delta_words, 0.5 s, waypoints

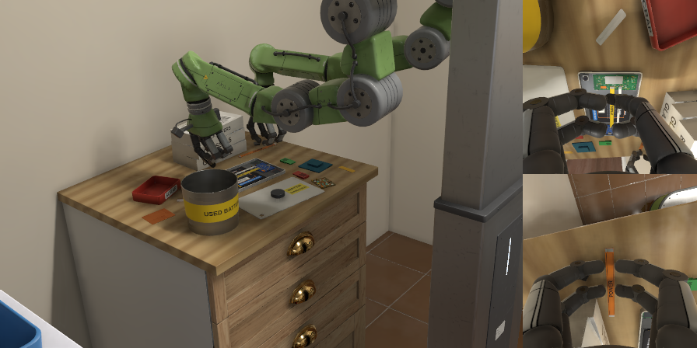R -25 719 1797, -2 100 -2, 61 0 -79, 11, tips 18 -13 131, 18 14 131, -18 14 131, -18 -14 130. L -163 657 1528, 10 99 9, -64 0 77, 0, tips 0 0 147, 18 -11 108, -18 -11 108, -18 11 108. Base. Camera 1628, -2 41 91, 100 6 0

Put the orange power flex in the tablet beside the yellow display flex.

R left 2 down 19 near 2 tipleft 1 close 1t500500500i500500500m500500500r500500500 L right 0t500500500i500499501m500500500r500500500 B500500500
